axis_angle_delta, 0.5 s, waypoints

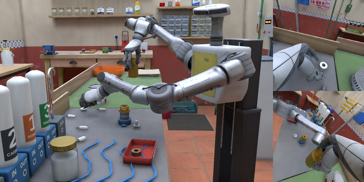R 444 -201 253, 0 0 -100, 87 49 0, 46, tips 14 20 134, 26 83 135, 6 82 135, -11 47 60. L 696 -253 46, 6 -69 -72, -100 -9 0, 30, tips 13 -19 134, 16 -83 136, 7 -47 80, -11 -43 71. Base. Camera 900 1162 457, -32 -92 -23, -94 33 -1

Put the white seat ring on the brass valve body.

right position: 0.0 0.0 0.1; gripper: 3.2; thumb: 0.2 4.3 -1.6; index: -0.3 -2.4 -0.6; middle: 0.0 -2.1 -0.7; ring: 0.0 0.0 0.0
left position: 1.9 -2.4 -2.6; rotation: 0.37 -0.26 0.89 0.1; gripper: 2.9; thumb: 0.0 0.0 0.0; middle: 0.0 0.0 0.0; ring: 0.0 0.0 0.0
base: 0.0 0.0 0.0
